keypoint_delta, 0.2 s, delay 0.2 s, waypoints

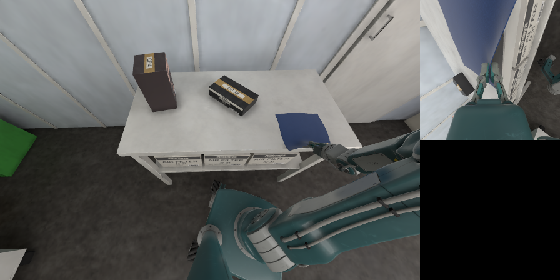R 475 591 302, 0 72 69, -2 69 -72, 2. Base. Camera 625, 0 88 48, 100 0 0

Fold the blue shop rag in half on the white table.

R502470544497545445497531446 B500499500
